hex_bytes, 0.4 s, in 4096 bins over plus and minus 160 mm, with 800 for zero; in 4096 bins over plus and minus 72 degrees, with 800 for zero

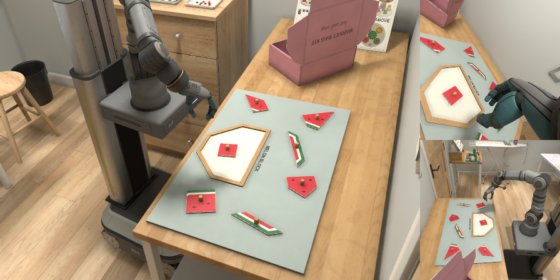R -63 678 916, -1 100 0, 100 1 -7, 27, tips 13 20 105, 18 59 106, 3 60 105. Base. Camera 884, -4 65 76, 100 5 0

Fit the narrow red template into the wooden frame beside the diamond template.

8EEC33A347F3803697BAB8018278008008028008007F3800800800800
